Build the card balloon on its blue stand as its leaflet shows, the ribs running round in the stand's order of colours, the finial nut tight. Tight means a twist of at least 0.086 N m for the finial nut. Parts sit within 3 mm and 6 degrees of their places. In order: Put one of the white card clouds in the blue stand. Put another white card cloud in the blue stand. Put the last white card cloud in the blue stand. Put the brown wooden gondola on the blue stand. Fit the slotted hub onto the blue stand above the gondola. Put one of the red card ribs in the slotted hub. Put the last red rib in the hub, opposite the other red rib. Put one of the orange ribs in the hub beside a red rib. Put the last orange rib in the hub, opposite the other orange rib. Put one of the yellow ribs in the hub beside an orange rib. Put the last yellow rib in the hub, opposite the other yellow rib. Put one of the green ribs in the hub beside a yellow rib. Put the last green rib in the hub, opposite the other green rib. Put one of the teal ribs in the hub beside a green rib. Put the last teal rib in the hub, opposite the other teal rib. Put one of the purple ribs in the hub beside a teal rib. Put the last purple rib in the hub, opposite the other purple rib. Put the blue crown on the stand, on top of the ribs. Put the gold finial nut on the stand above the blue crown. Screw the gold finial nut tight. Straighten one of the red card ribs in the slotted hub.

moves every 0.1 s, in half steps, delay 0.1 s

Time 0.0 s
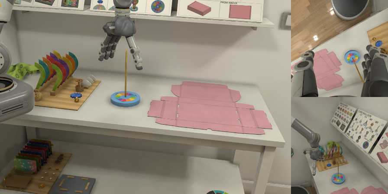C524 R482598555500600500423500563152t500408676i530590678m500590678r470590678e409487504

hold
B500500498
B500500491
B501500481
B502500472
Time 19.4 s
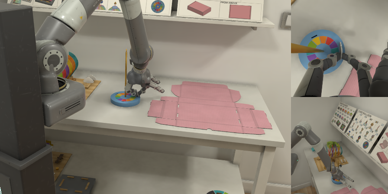C524 R497658609494588546593489535000t500493673i530626655m500514676r470626655e474511539

R503504501t500500501m500499500
Rt500498500m500501500
R506504501t500499500
hold
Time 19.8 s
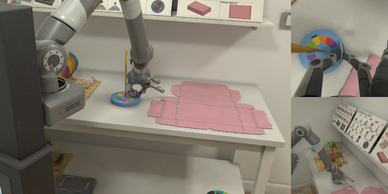C524 R498658609494588546593489535000t500492673i530626655m500515677r470626655e474511540

R506504501
hold
hold
R506488494
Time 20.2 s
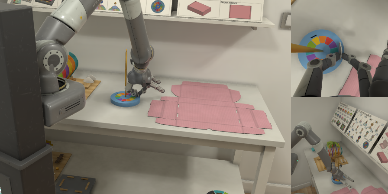C524 R498658610493588546593489535001t500491673i530626655m500515676r470626655e474511540

R509468487
R511456488502498499500
R511458498501492502500m500498500
R511468521499482506500t500494501i500499501m500499501r500499501
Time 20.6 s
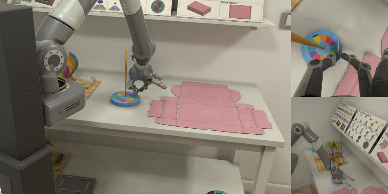C524 R500651607493588547593488536001t500491674i530626655m500515676r470626655e471507537

R510478546498474508500t500492501m500500501
R506486565496464509500t500492502m500501501
R497490578495458510500i500499501m500501501r500499501
R476496579494458506500t500497501m500501501
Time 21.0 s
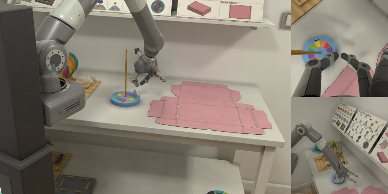C524 R501647619478588541582494556007t500484675i530626656m500515677r470626656e470510543

R451500576497460502500
R422500568498464501500m500501500
R404502561500466500500
R391502552503468498500
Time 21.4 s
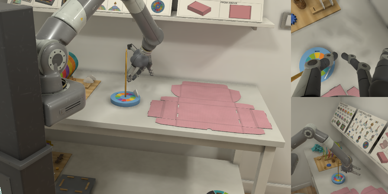C524 R488647634465589530562499578010t500483676i530625657m500516678r470625657e469519554

R388502547504470495500
R386502541504472495500e450500529
R387502538505474497500
R390504536505474497500
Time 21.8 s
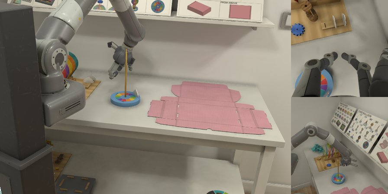C524 R463647644461589523542495590010t500482676i530625657m500516678r470625657e459520560

R397504532505476497500
R413504527505480497500
R431506522503484498500
R451510516503488501500
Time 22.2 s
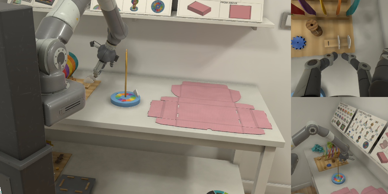C524 R441648651460589520526491596010t500482676i530625657m500516678r470625657e451521565

R464512511503492501500
R480514506502496499500
R489514502502498499500
hold
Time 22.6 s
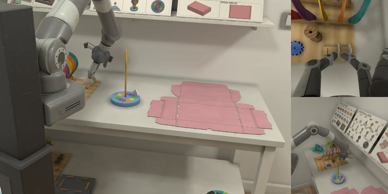C524 R435651653459589518521489597010t500482676i530625657m500516678r470625657e448524568

hold
R500498500
hold
hold
hold
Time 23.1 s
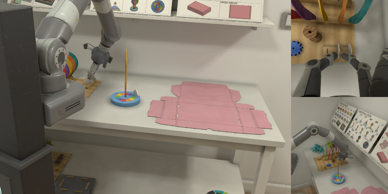C524 R434652653459589519520489597010t500482676i530625657m500516678r470625657e448524568

R500514500
R500530500
R500532500498500501500
R502524499
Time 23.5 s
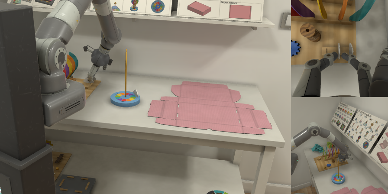C524 R434656653459589518520489597010t500482676i530625657m500516678r470625657e448526569

R502514499
R500510500
R500506500
hold
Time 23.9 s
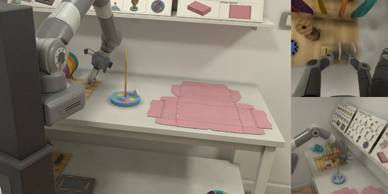C524 R434659653459589518520490597010t500483675i530625657m500516678r470625657e449529571

hold
Rt500505500i500502498m500486494r500501499
Rt500519493
Ri500501499m500487494
Rm500487494
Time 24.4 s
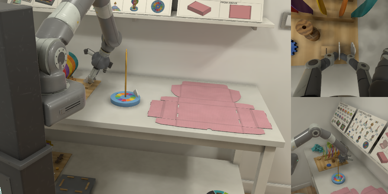C524 R434659653459589518520490597000t500487675i530626656m500509675r470625656e449529571

hold
hold
hold
hold
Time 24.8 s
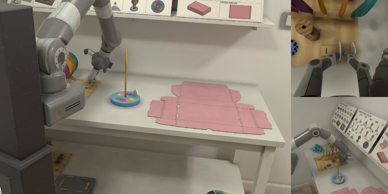C524 R434659653459589518520490597000t500490674i530626655m500511675r470626656e449529571

hold
R500484500
R500468500
R503460498500498500500
R507462493499494503500
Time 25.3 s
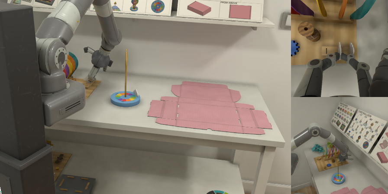C524 R434656653459589518520490597000t500490674i530626656m500511676r470626656e449527569

R521472484496486505500
R534484476494476506500
R550496466493464507500
R562502456489454509500
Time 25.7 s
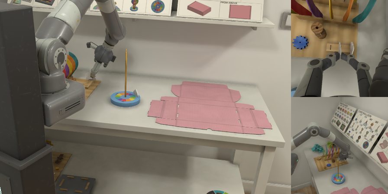C524 R439650650455588512510492599000t500490674i530626656m500511676r470626656e452525567

R576504445486444511500
R584506438483438511500e540574522
R581508437482438509500
R573508443483442506500
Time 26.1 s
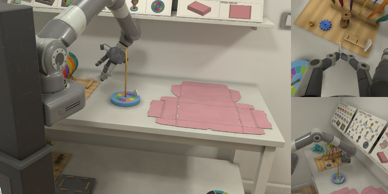C524 R454650637450585485470500596000t500490674i530626656m500511676r470626656e462537570

R563506453483450503500
R552504463485456502500
R538506471488464500500
R528506480490472499500
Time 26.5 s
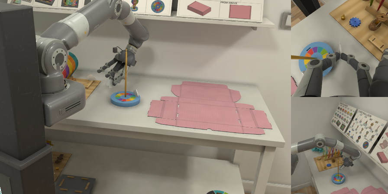C524 R469651626458580458437507577000t500490674i530626656m500511676r470626656e465550574

R519510486492480498500
R512514490494488499500
R507514493497494499500
R503510498
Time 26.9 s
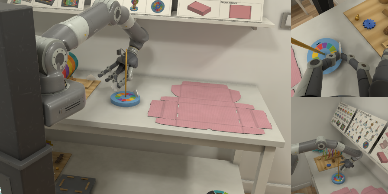C524 R474653623466578448426511566000t500490674i530626656m500511676r470626656e464556576

R500508500500498500500
hold
hold
hold
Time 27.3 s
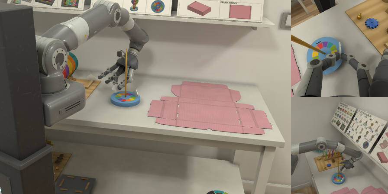C524 R474654622467578447424512565000t500490674i530626656m500511676r470626656e464557577

R499500498499498498500
R501502497498498497500
R501506497
R500510500
R500508500
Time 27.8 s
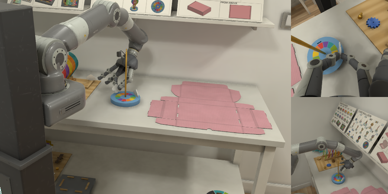C524 R474655622468578446424513564000t500490674i530626656m500511676r470626656e463557577

R500506500
R498502501
R498502504
hold
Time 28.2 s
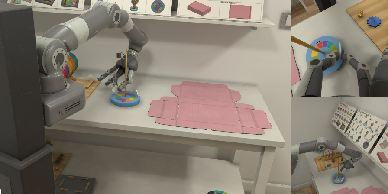C524 R474656622468578446424513564000t500490674i530626656m500511676r470626656e463559577

R498502501
R504500500508500509500
R510500501516498518500
R515500498521500522500
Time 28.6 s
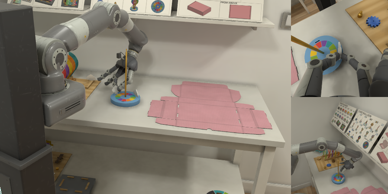C524 R474657623466578447424510564000t500490674i530626656m500511676r470626656e465559577

R515500498520502520500
R509498499514500510500
R503500501505500504500
hold
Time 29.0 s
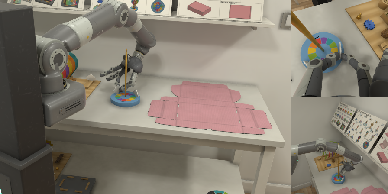C524 R477657622456579458423491563000t500490674i530626656m500511676r470626656e472555572

hold
R502500499503500498500
R499500498506500494500
R500498500507500493500
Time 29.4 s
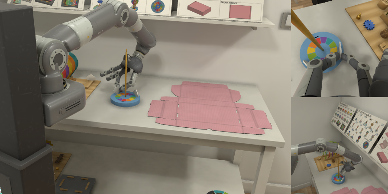C524 R477657622456579459423490564000t500490674i530626656m500511676r470626656e472555572

R500498500510500494500
R498498497515500490500
R496496493519500486500
R495496492521500484500
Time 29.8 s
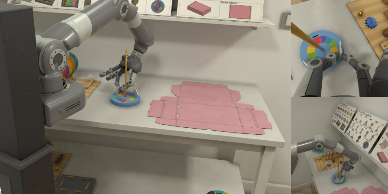C524 R476657622461585465423490563000t500490674i530626656m500511676r470626656e472546569

R496498493518500487500
R498500497512500493500
hold
hold
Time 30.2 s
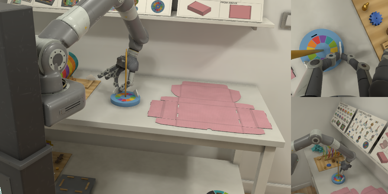C524 R475657621469592476422490562000t500490674i530626656m500511676r470626656e470534564

hold
R500504500
R499508498
R499508498
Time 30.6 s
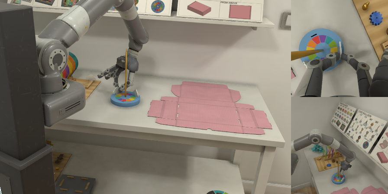C524 R476657621469592476422489562000t500490674i530626656m500511676r470626656e470534564

R499506498
hold
hold
Rt500506497m500492497
Rt500499500m500499500
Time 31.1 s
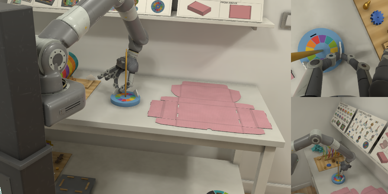C524 R475658621469592476422489562000t500491674i530626656m500511676r470626656e470534564

R498502501m500501500
Rt500499500
R498502501
hold
hold
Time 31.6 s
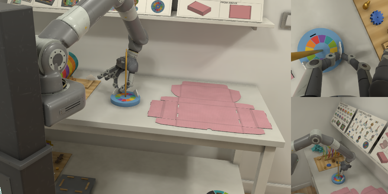C524 R475658621469592476422489562001t500489674i530626656m500513676r470626656e470534564

hold
R503486508t500499500
R507468515
R508460516500502500500
R502464515501508502500t500498500
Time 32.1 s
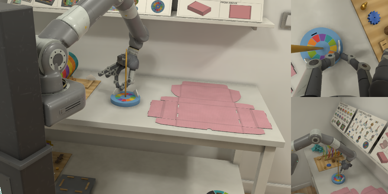C524 R476654623469592477422489562001t500488674i530626656m500513676r470626656e469533564

R490478518502518503500t500496501i500499501m500501501r500499501
R477492524502526503500t500495502m500502502
R461500536500536504500m500503502
R447500550500544507500t500497501
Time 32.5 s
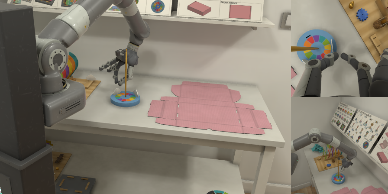C524 R473650628464592483433487573006t500485675i530626656m500514677r470625656e469531563

R434500560500552507500
R425502569497558507500e470498516
R421500573498560508500t500499500e466496517
R422500575498560508500
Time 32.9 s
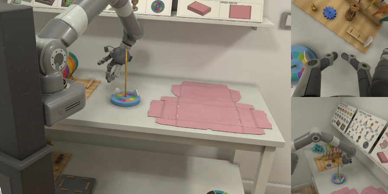C524 R457650642455589497468487594010t500482676i530625657m500516678r470625657e465532566

R430500565500554507500
R437500558502546506500
R448498549500536504500
R459498540499528503500
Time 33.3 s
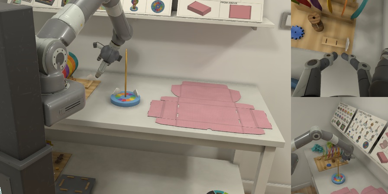C524 R442650657453587514507488599010t500482676i530625657m500516678r470625657e458532569

R473502531499520503500
R480504524500514500500
R488508515500508500500
R493510507
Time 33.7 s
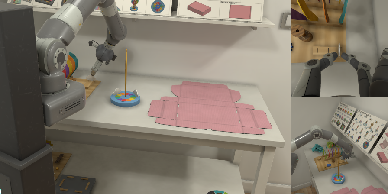C524 R437651663454587519520489597010t500482676i530625657m500516678r470625657e453532571

R498508501
R500504500500500500500
hold
hold
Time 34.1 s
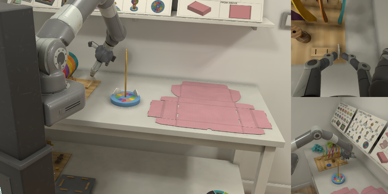C524 R436652664454587519521489597010t500482676i530625657m500516678r470625657e453534572

R500516500
R499530498
R499530498499500498500
R502522499
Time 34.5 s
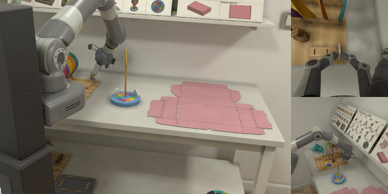C524 R436656664454587519521490597010t500482676i530625657m500516678r470625657e453536573

R502516499
R500512500
hold
hold
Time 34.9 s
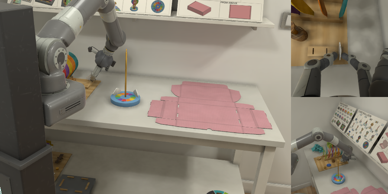C524 R436659663455587519521490597010t500482675i530625657m500516678r470625657e453538574

Rt500505500i500501499m500486494r500501499
Rt500519493
Rm500487494
Rt500515494m500487494
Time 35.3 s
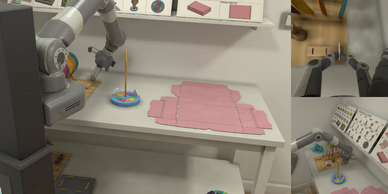C524 R436660664455587519521490597000t500489674i530626656m500510676r470626656e453538574

hold
hold
hold
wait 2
R500484500
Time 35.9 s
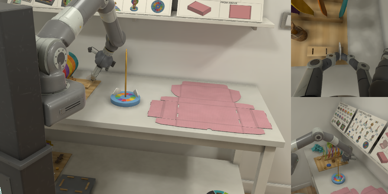C524 R436660663455587519521490597000t500490674i530626656m500511676r470626656e453538574

R502468499
R508458495
R519458488501500502500
R544466472502498503500
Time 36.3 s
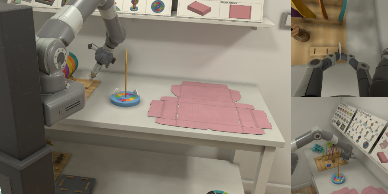C524 R437654663455587519521489597000t500490674i530626656m500511676r470626656e453534572

R569476456503496505500
R593482441505494508500
R607484433508494509500
R612486430508494509500
